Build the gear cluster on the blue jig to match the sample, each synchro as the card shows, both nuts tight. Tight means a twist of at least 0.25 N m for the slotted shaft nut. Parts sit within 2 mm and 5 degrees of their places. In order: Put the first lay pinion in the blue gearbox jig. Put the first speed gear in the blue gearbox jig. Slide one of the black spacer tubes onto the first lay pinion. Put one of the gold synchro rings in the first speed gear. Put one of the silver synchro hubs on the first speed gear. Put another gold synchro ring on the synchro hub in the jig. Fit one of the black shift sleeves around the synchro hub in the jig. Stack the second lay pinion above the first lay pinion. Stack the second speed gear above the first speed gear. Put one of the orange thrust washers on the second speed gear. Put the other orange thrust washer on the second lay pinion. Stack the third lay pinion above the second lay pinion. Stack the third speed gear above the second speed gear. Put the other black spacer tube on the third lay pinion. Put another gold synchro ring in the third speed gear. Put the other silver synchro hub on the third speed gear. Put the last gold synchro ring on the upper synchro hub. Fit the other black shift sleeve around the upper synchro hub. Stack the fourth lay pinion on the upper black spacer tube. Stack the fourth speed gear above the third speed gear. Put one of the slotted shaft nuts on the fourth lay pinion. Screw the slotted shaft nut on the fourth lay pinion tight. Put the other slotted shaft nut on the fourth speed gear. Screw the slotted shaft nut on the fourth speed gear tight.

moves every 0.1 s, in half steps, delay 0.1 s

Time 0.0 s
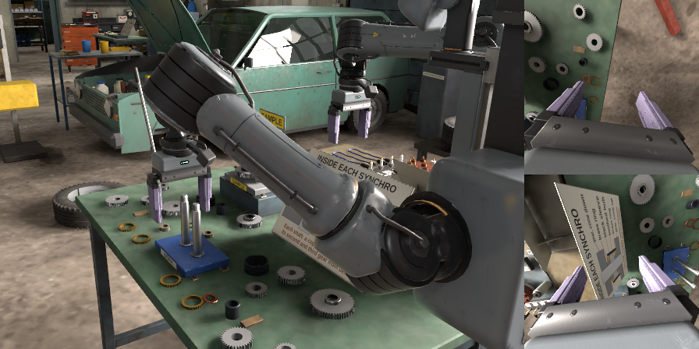C520 R557591568500600500416500446094e616524518 L459606478500600500416500446094e476529406

hold
R500496500 L500496500
R500486500e500486500 L500486500e500486500
R500470500e501470502 L500470500e500470500
R498458501e500458500 L500458500e500458500
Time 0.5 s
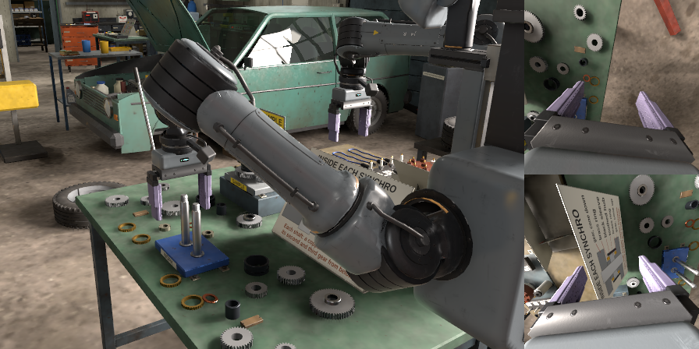C520 R557589568500600500416500446094e615523518 L459604478500600500416500446094e476528406

R498450501e496456495 L500450500e503454501
R500450500e496456495 L500452500e503456501
R500454500e497458497 L500454500e501458502
R500458500e500460500 L500458500e500460500
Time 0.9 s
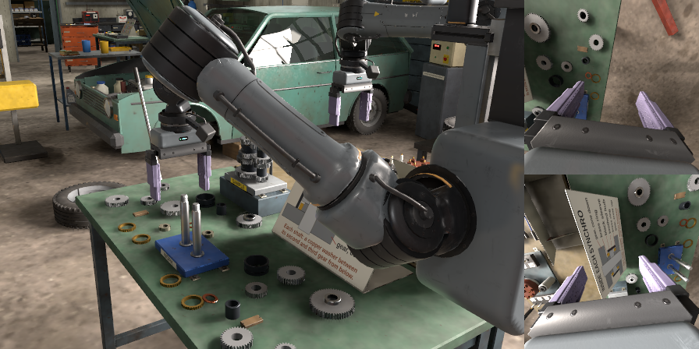C520 R557578568500600500416500446094e615514517 L459593478500600500416500446094e476518406

R500460500e500460500 L500460500e500460500
R503462501e501460502 L500462500e500460500
R502460499e500460500 L500460500e500460500
R500462500e501460502 L500462500e500462500
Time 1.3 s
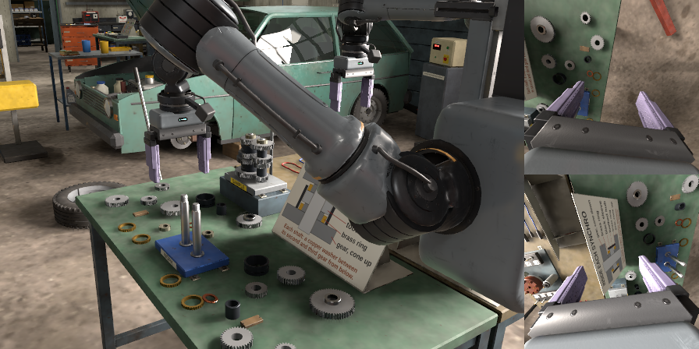C520 R557569568500600500416500446094e615505517 L459584478500600500416500446094e476509406

R500462500e501460502 L500462500e500460500
R500462500e501460502 L500462500e500460500
R500466500e503460503 L500466500e498462501
R500478500e507468506 L500478500e496470500
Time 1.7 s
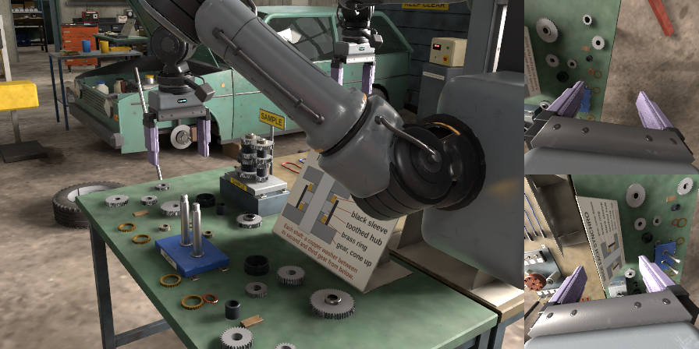C520 R557561568500600500416500446094e615496517 L459576478500600500416500446094e476501406

L500492500
R500498500
hold
hold
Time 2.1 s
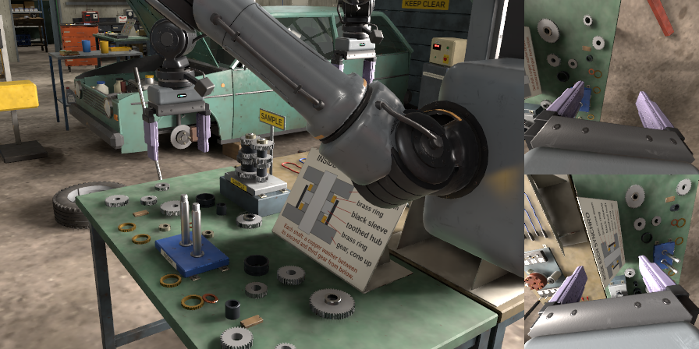C520 R557559568500600500416500446094e616492518 L459574478500600500416500446094e476497406

hold
L500498500
B500497504
B501492510
B502487517
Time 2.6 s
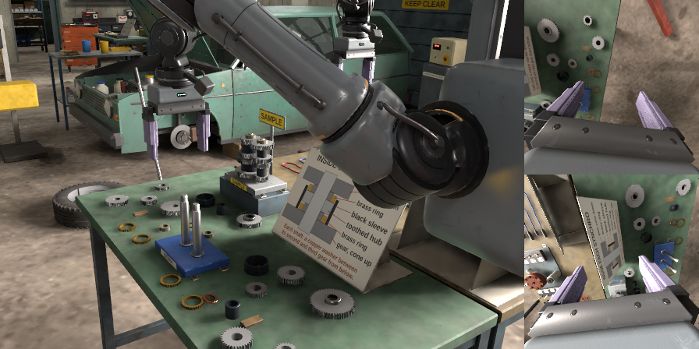C520 R556559568500600500417500444094e615492519 L460574477500600500417500444094e477497405

B504482524
B505477530
B505473536
B506468542
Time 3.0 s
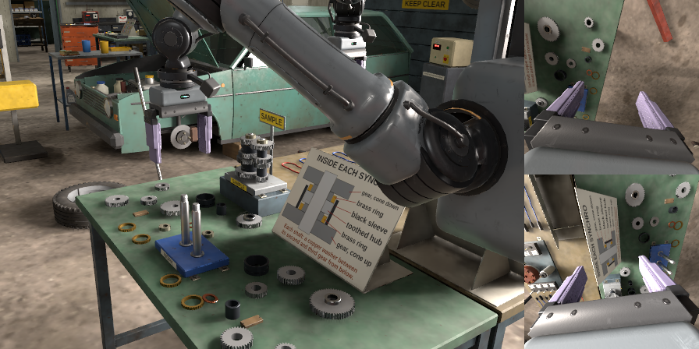C520 R551559570500600500421500438094e614492524 L462574473500600500421500439094e483497402

B507464549
B508460554
B509456558
B510453563
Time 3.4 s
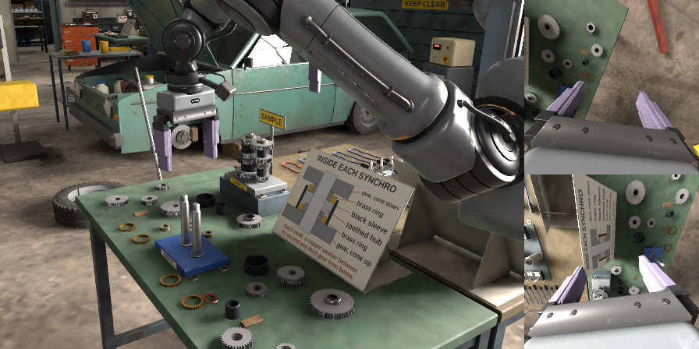C520 R541559573500600500432500427094e610492537 L467574463500600500432500427094e498497397

B511450568
B512447571
B513444574
B514442577
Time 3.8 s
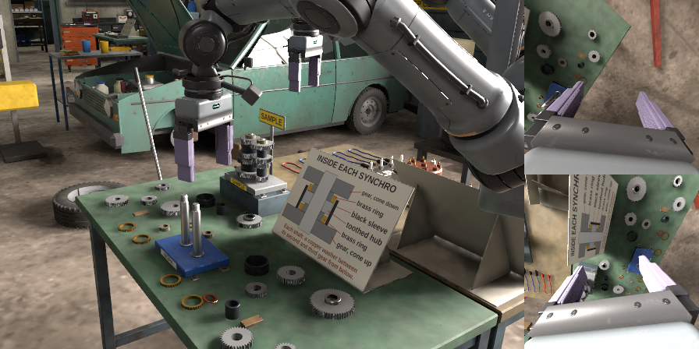C520 R525559574500600500448500414094e601492553 L476574451500600500448500414094e520497393

B514441580
B514440582
B514439583
B515438583
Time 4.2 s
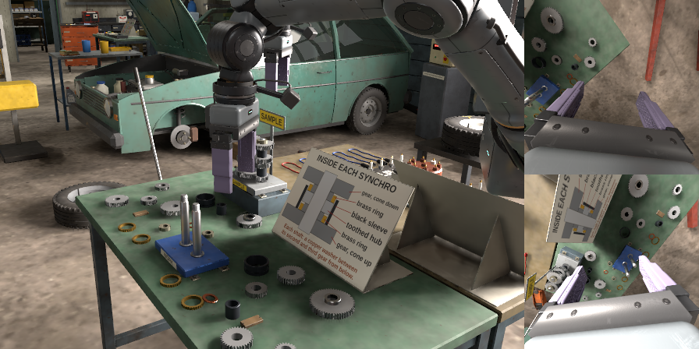C520 R507559572500600500471500404094e586492569 L490574440500600500471500404094e546497395

B515438583
B515438583
B514439582
B514440581
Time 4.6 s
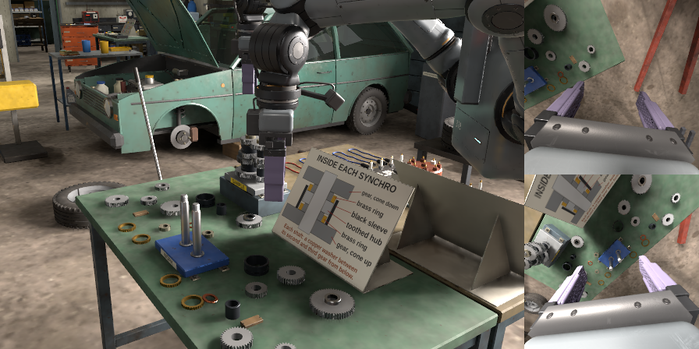C520 R490559565500600500496500400094e567492582 L507574434500600500496500400094e573497404

B514442579
B513444576
B512446573
B511449569
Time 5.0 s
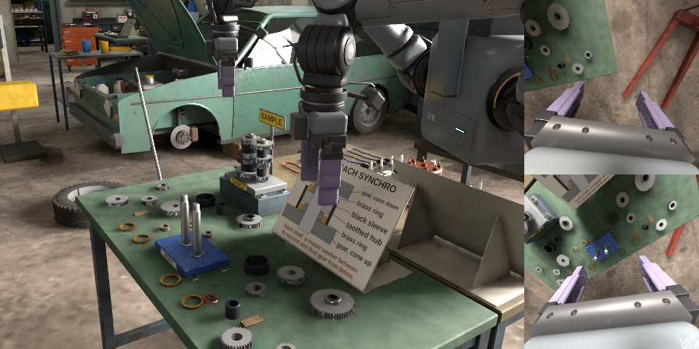C520 R476559554500600500520500402094e546492590 L524574431500600500520500402094e595497417

B511452565
R499500498 B510455561
B509458556
B507462550
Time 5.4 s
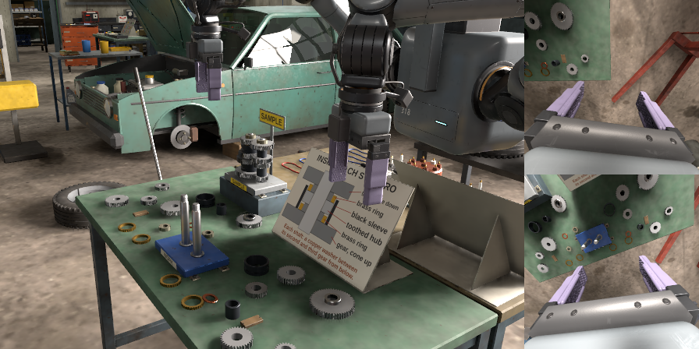C520 R467559543500600500539500408094e528492592 L537574431500600500539500408094e610497433

B506466545
B506471539
B505475533
B504480527
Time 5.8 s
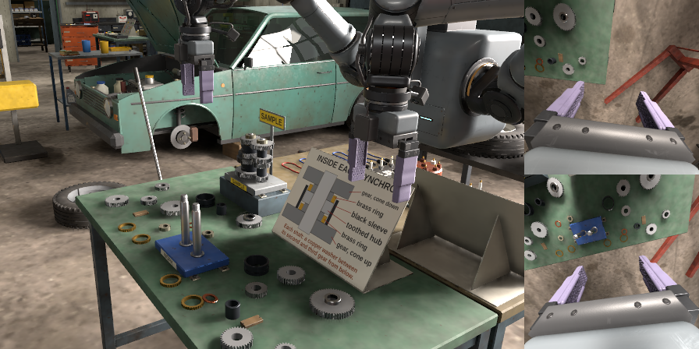C520 R462559535500600500551500414094e515492591 L546574434500600500551500414094e619497446

B502485520
B501490513
B501495507
hold
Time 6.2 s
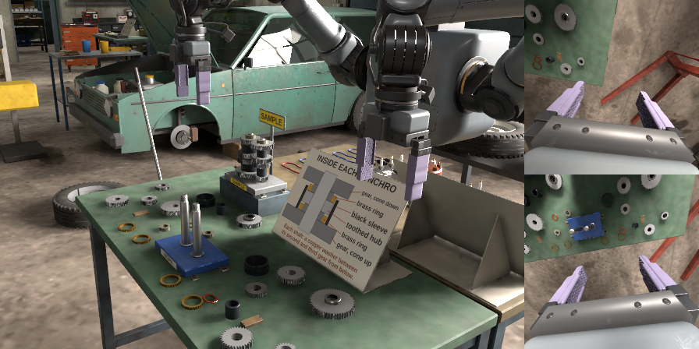C520 R460559532500600500555500417094e509492591 L550574435500600500555500417094e623497452

hold
hold
hold
hold
hold
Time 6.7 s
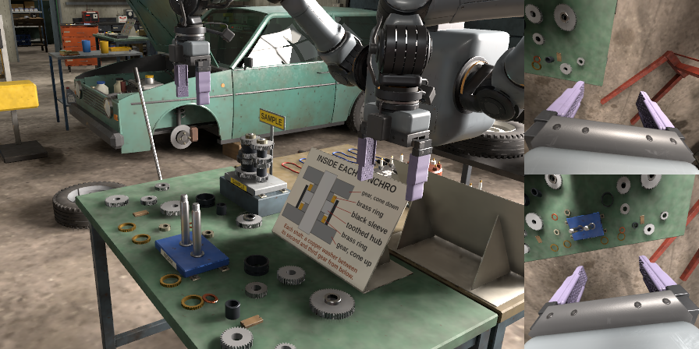C520 R460559532500600500555500417094e509492591 L550574435500600500555500417094e623497452

R500502500500498500500
R499506498500492500500
R499514496500486500500
R499522496503480501500
R498528494503474501500e490512497
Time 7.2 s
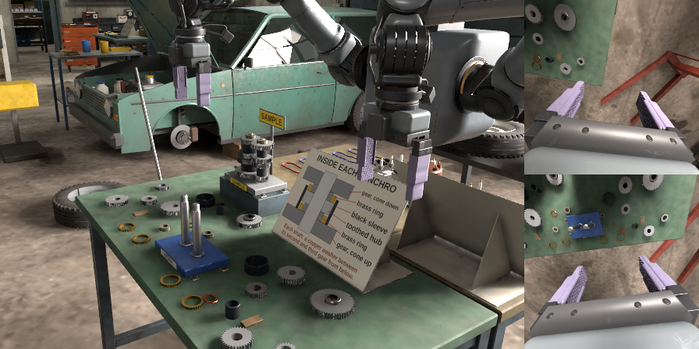C520 R460560531500600500560500420094e509492591 L550574435500600500555500417094e623497452

R499534492503466501500e486516497
R498538490501460502500e482518498
R500544487501452502500e485518499
R501550485501448502500e482520498
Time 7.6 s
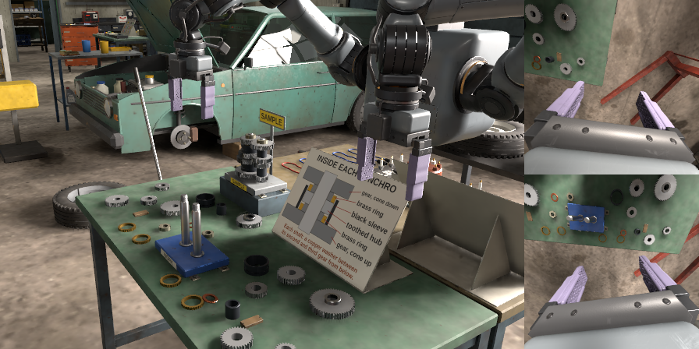C520 R459567529499600502578502438094e506495590 L550574435500600500555500417094e623497452

R502554482501442502500e480524497
R503558480501436502500e480526497
R506562476501432502500e480530497
R509564473499430503500e478532499
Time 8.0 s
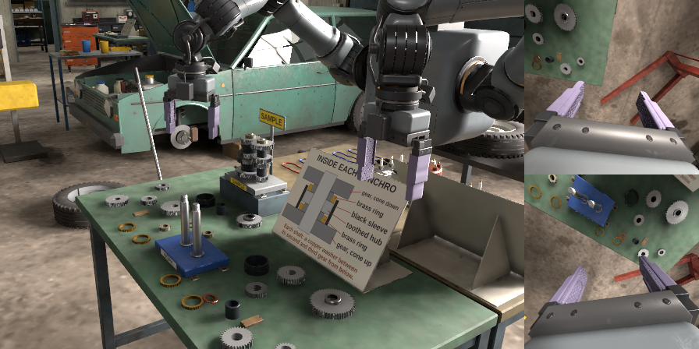C520 R460579526497600502597504478094e502501589 L550574435500600500555500417094e623497452

R513566472498426505500e477534502
R517566470496422506500e476534505
R520566467496420506500e477536502
R523566464494418507500e477540502
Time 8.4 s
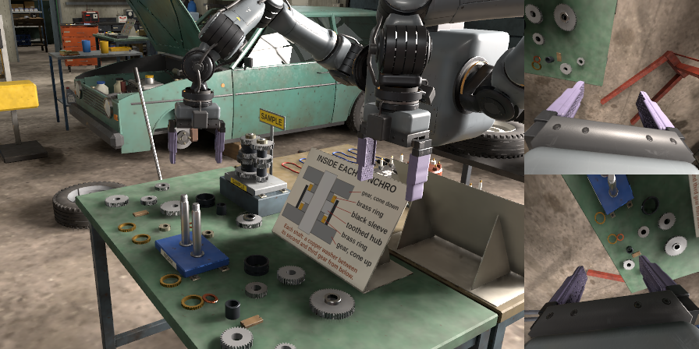C520 R463596518494600496591507541094e496510589 L550574435500600500555500417094e623497452

R526566461492416507500e478542504
R530562461491416510500e478542504
R534556460490418512500e479542506
R538552458488420515500e479544506
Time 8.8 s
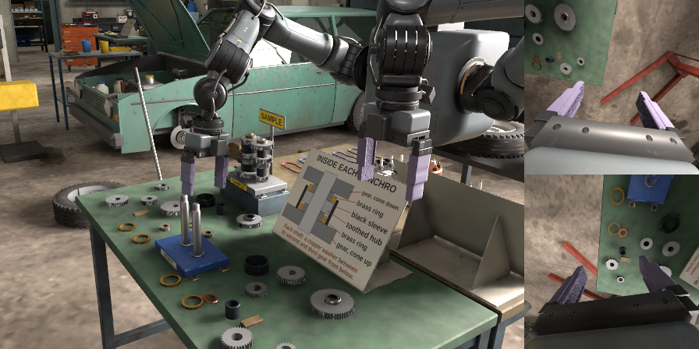C520 R468608511493599488555514582094e492517589 L550574435500600500555500417094e623497452

R540550458487422516500e481544507
R542544457487424517500e483546506
R542538459486426520500e484546508
R541530461485430523500e485540512
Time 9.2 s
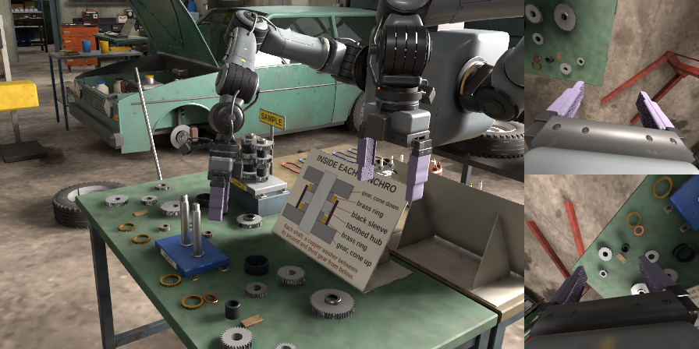C520 R477619502492596474497526597094e488527590 L550574435500600500555500417094e623497452

R540526464485434523500e487540511
R540522464484438525500e488544509
R539516467484444525500e489544510
R536510470486448524500e490538514
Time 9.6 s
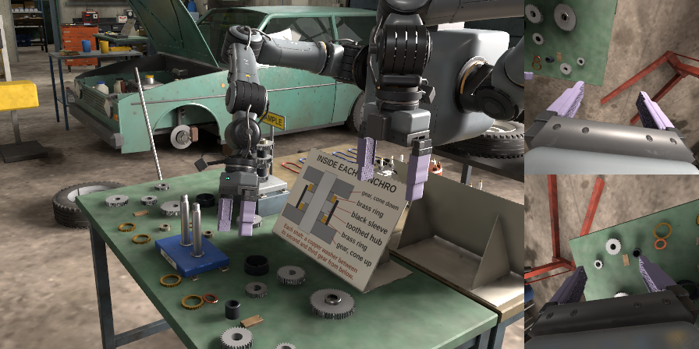C520 R486625493492591459446530578094e486536591 L550574435500600500555500417094e623497452

R533506473486452526500e492536514
R530504476486458526500e493536511
R527502480487462524500e495530508
R523500481487466524500e495526508
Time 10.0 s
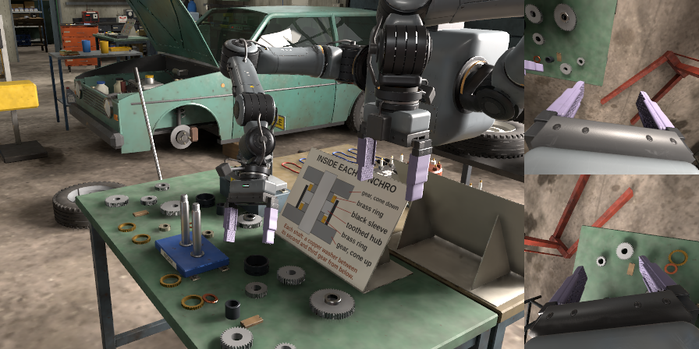C520 R494627487492585447417523550094e484544593 L550574435500600500555500417094e623497452

R520498484489472523500e495526508
R517498487491476521500e497526510 Le500502500
R513496489492480518500e495522510
R509496490493484515500e498518507
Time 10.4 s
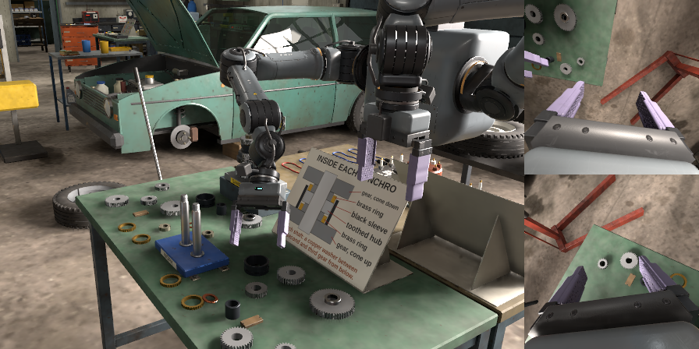C520 R498626484491578439405511528094e483550595 L550574435500600500555500417094e623497452

R510496492494486513500e501514504
R509496495497490510500e498512505
R503498497498494507500
R502502499500496504500
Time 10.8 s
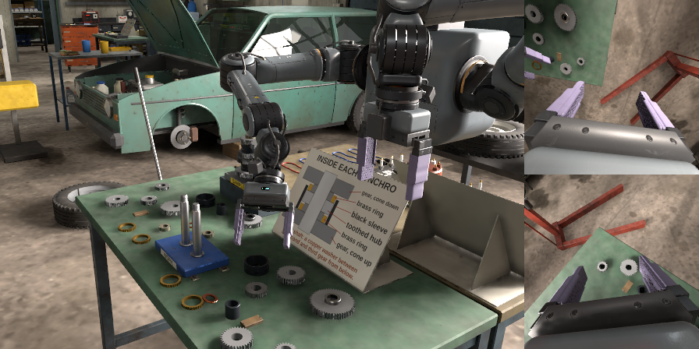C520 R500625482490575435402502517094e483553596 L550574435500600500555500417094e623497452

hold
hold
R505516492498498501500
R513534483496494500465
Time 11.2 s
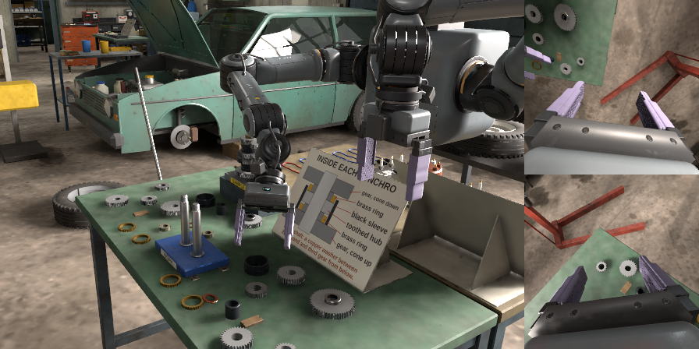C520 R500626482490575434401500516094e483553596 L550574435500600500555500417094e623497452

R520554473496492500500
R522566468496492500500
R527576462494490500500
R529584462494490500500
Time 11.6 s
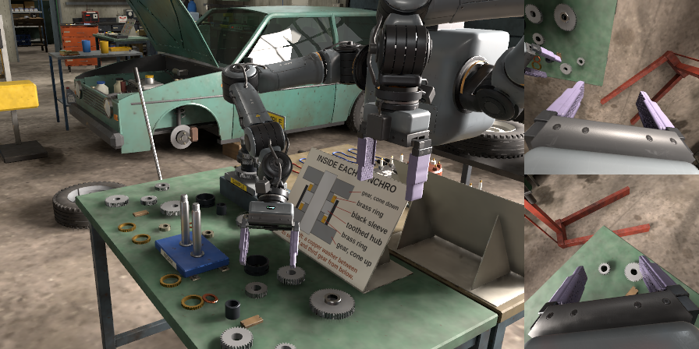C520 R504636476493573432401500510094e485561592 L550574435500600500555500417094e623497452

R529586462494490500500
R527584462494490500500
R524578468494490500500
R522570473494490500500
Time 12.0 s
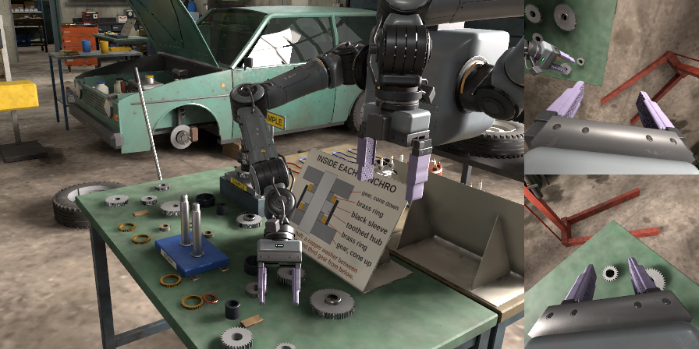C520 R510655468499570428400501502059e492573584 L550574435500600500555500417094e623497452

R515556482494490502500
R508540488496492501500
R502526495
R500514500
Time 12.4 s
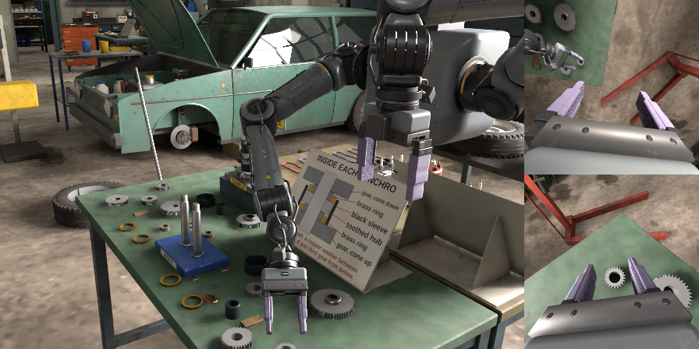C520 R514667463504567426400500495059e498582579 L550574435500600500555500417094e623497452

hold
hold
hold
R500512500
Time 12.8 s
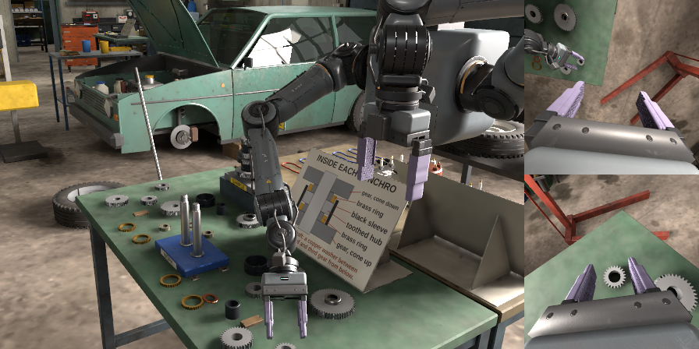C520 R514669463504567426400500495059e499583579 L550574435500600500555500417094e623497452

R500528500
R503536501499500498500
R501536502
R499532503
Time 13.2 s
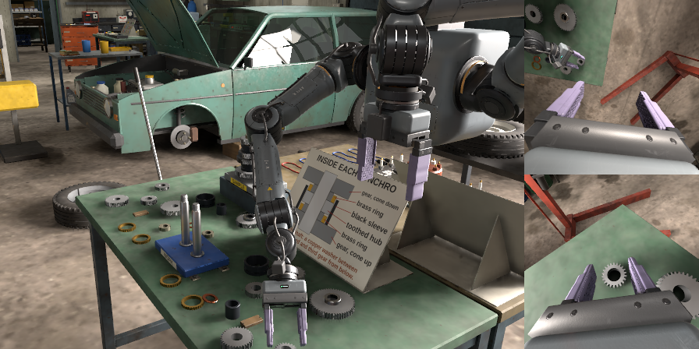C520 R514675463504567426400501495059e501586578 L550574435500600500555500417094e623497452

R500522500
hold
R500502500
R498500501500500500460
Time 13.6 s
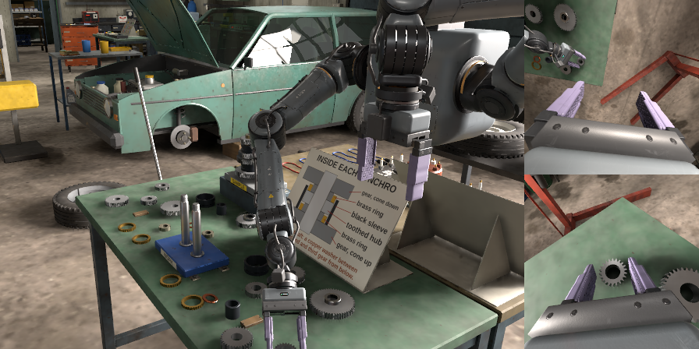C520 R514679464504567426400501495059e504589577 L550574435500600500555500417094e623497452

R500500500500500500460
R500500500500500500460
hold
R500500500500500500460
R500500500500500500490
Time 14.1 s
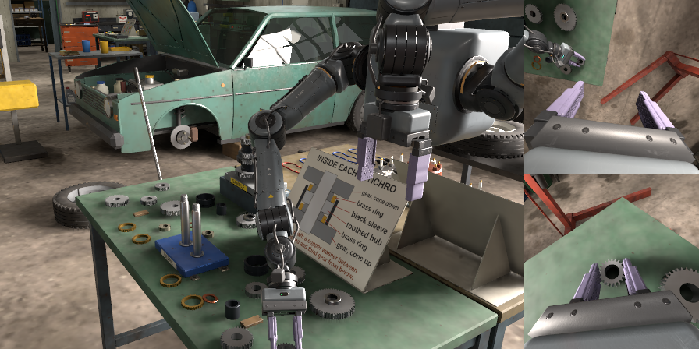C520 R514679464504567426400501495042e504589577 L550574435500600500555500417094e623497452

R500500500500500500490
R500500500500500500490
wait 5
R500480500
R498462501
R496454501
R496458506500500500500
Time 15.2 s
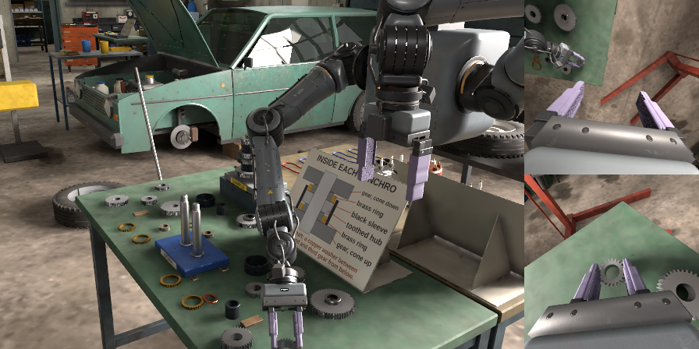C520 R514675464504567426400501495041e502587578 L550574435500600500555500417094e623497452

R488462519500504500500
R478466538500508500500
R464464558500512500500e456470555
R458460571500516500500
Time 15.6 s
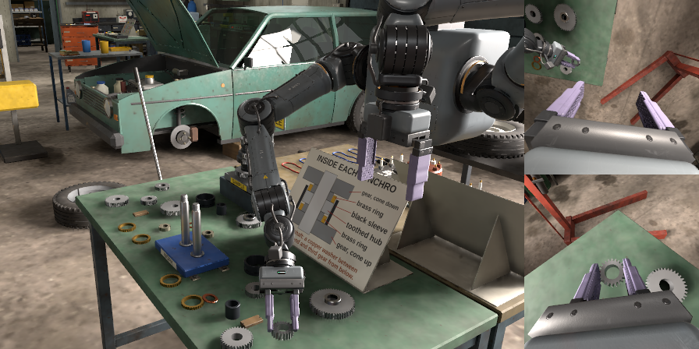C520 R511667468502567426400500498041e495581584 L550574435500600500555500417094e623497452

R454460577500516500500
R452460579500516500500
R451460580500516500500
R449460581500516500500
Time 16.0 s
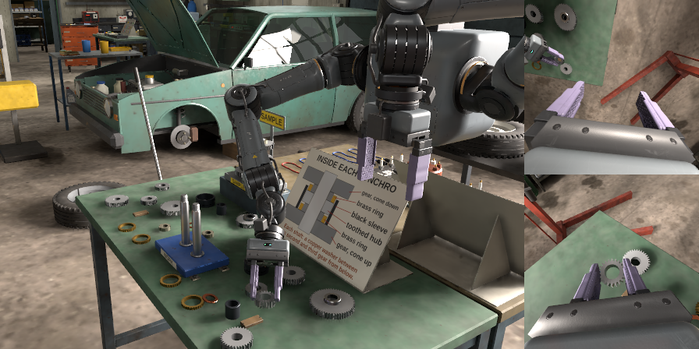C520 R501658485492567426401500510041e486574601 L550574435500600500555500417094e623497452

R449464583500516500500
R451464582500516500500e485464582
R451464582500516500500
R449464581500516500500
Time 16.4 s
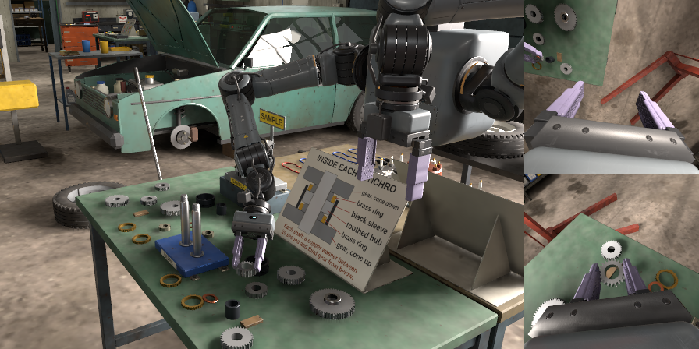C520 R490649503483567427403500523041e481567619 L550574435500600500555500417094e623497452

R449464583500516500500
R451464582500516500500
R449466583500516500500
R450466584500516500500e520472582
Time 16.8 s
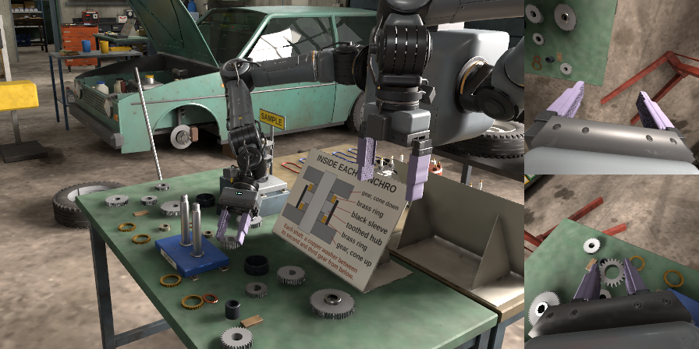C520 R479641521475567430406500534041e482561638 L550574435500600500555500417094e623497452

R450466584500516500500e523470581
R449466583500516500500e529476579
R450470584500516500500e535484579
R450472584500516500500e538482573
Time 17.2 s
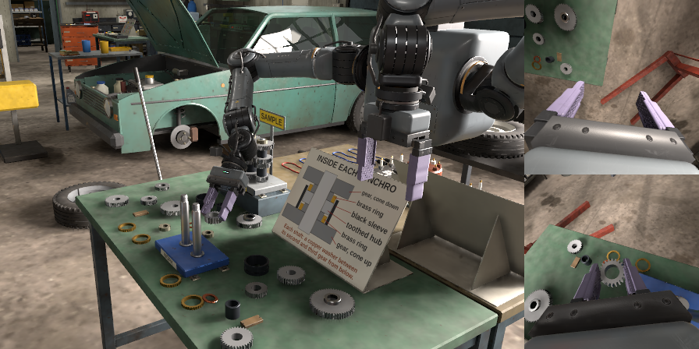C520 R468634540466567434411500546041e487556656 L550574435500600500555500417094e623497452

R452478579500516500500
R457484569500516500500
R470498552500514500500
R480508533500512500500
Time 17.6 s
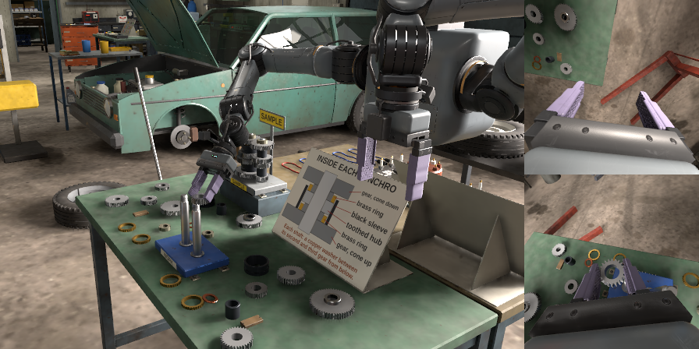C520 R458629557458567438417500556041e495553671 L550574435500600500555500417094e623497452

R489512517
R496508506
R500504500
hold
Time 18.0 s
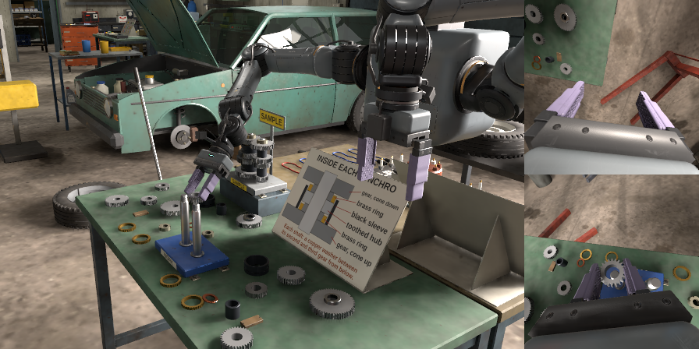C520 R455631562455567441420500560041e497553673 L550574435500600500555500417094e623497452

hold
hold
R498510501
R496520501
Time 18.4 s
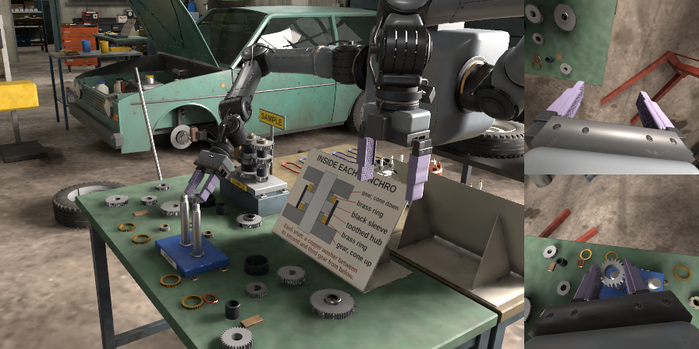C520 R455631562455567440420500560041e497554673 L550574435500600500555500417094e623497452

R496524501
R498524501
R500532500
R501544502
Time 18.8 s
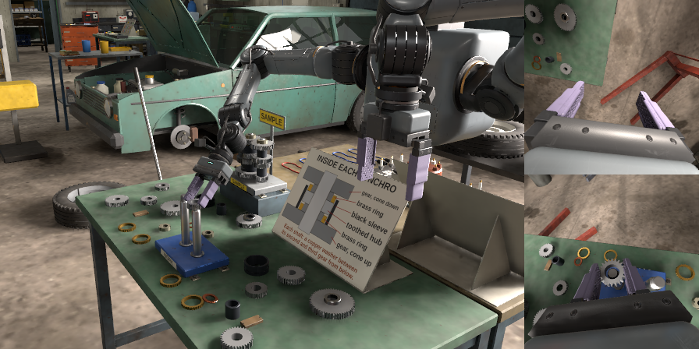C520 R454637562455567440420500560041e496555672 L550574435500600500555500417094e623497452

R500564500
R500578500e483524470
R500588500
R500590500
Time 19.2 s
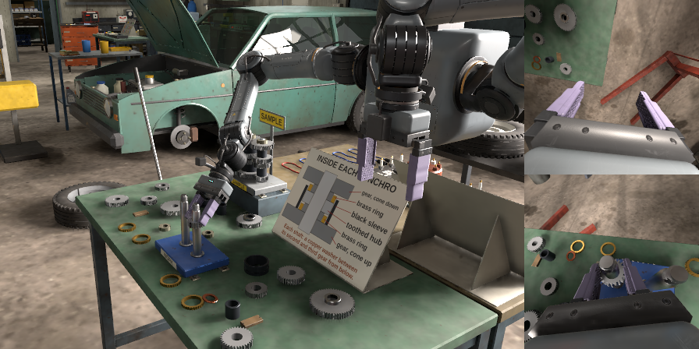C520 R454652562455567441420500560041e493560667 L550574435500600500555500417094e623497452

R502582499
R500568500501500502500
R500548500
R500530500
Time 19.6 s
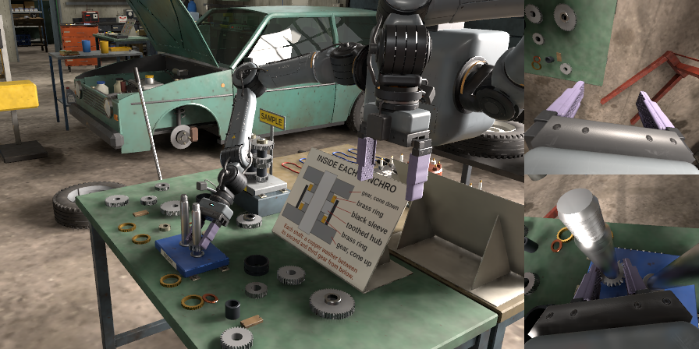C520 R454669562455567441420500560041e491568659 L550574435500600500555500417094e623497452

R500514500
hold
hold
R500500500500500500511
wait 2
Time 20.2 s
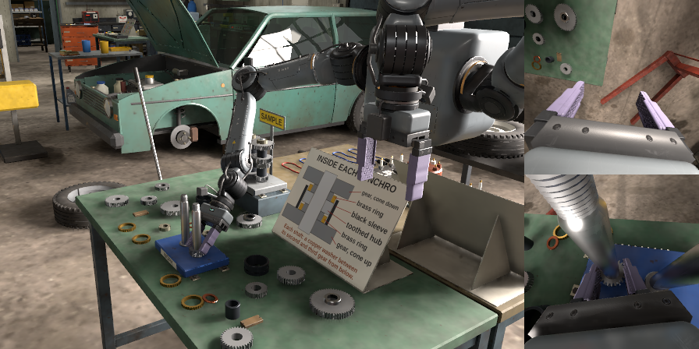C520 R454671562455566440420500560041e490571657 L550574435500600500555500417094e623497452

hold
hold
hold
R505494507
R513480519
